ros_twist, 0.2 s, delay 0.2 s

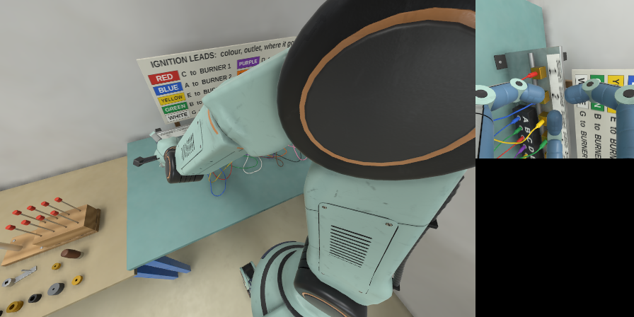R 499 271 1130, 85 23 -46, 51 -57 65, 26, tips 0 -21 133, 18 10 132, -18 10 132. Base. Camera 40 181 1547, 57 -24 -78, -38 -92 0

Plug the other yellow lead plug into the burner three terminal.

finished: true
